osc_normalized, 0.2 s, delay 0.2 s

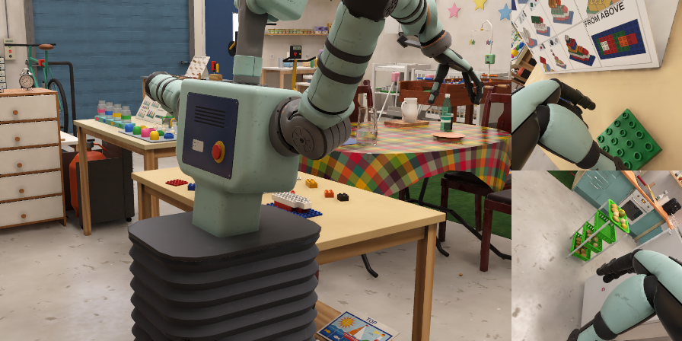R 372 -310 434, 0 0 -100, 91 -42 0, 81, tips 13 -10 103, 18 89 104, 3 90 105. L 342 652 47, 0 0 -100, -55 -84 0, 55, tips 13 7 104, 12 -85 105, 5 -36 62. Base. Camera -731 -1192 563, 54 81 -21, 83 -55 0

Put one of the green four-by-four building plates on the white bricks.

[0.000, 0.000, 0.000, 0.000, 0.000, 0.000, -1.00, 0.000, 0.000, 0.000, 0.000, 0.000, 0.000, 0.000, 0.000, 0.000, -0.009, -0.002, -0.091, 0.000, 0.000, 0.000, -0.37, 0.000, 0.000, 0.000, 0.000, 0.000, 0.000, 0.000, 0.000, 0.000, 0.000, 0.000, 0.000]
